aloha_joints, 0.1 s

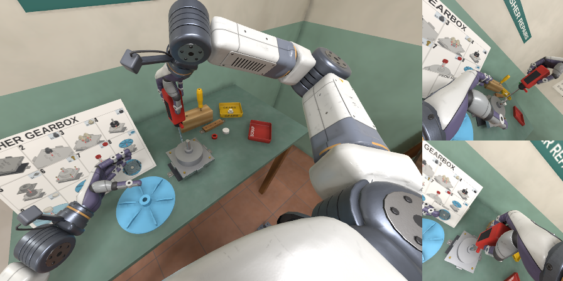R joints 94 43 -70 119 70 -92 63, 510 -118 321, 0 0 -100, 99 16 0, 36, tips 15 21 124, 21 71 126, 5 72 125, -13 69 122, -28 68 109. L joints 5 46 -30 130 43 -16 84, 447 50 203, 8 -99 -10, -100 -7 -5, 96, tips 15 12 123, 21 -106 124, 4 -106 125, -13 -107 122, -28 -104 102. Torso joints 685. Base. Head -28 48. Camera 120 -36 595, 59 -31 -74, -47 -88 0
[0.089, 0.802, -0.523, 2.267, 0.758, -0.286, 1.465, 1.00, 0.015, 0.012, 0.123, 0.021, -0.106, 0.124, 0.004, -0.106, 0.125, -0.013, -0.107, 0.122, -0.028, -0.104, 0.102, 1.644, 0.753, -1.226, 2.076, 1.219, -1.614, 1.103, 0.38, 0.015, 0.021, 0.124, 0.021, 0.071, 0.126, 0.005, 0.072, 0.125, -0.013, 0.069, 0.122, -0.028, 0.068, 0.109, 0.685, 0.000, 0.000, 0.000, -0.489, 0.840]

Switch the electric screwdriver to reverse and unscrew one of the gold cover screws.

[-0.051, 0.502, -0.491, 2.240, 0.532, -0.347, 1.468, 1.00, 0.015, 0.012, 0.123, 0.021, -0.106, 0.124, 0.004, -0.106, 0.125, -0.013, -0.107, 0.122, -0.028, -0.104, 0.102, 1.589, 0.747, -1.268, 2.226, 1.155, -1.624, 1.235, 0.22, 0.016, 0.053, 0.114, 0.020, 0.052, 0.120, 0.005, 0.063, 0.122, -0.013, 0.064, 0.120, -0.028, 0.068, 0.109, 0.686, 0.000, 0.000, 0.000, -0.487, 0.840]
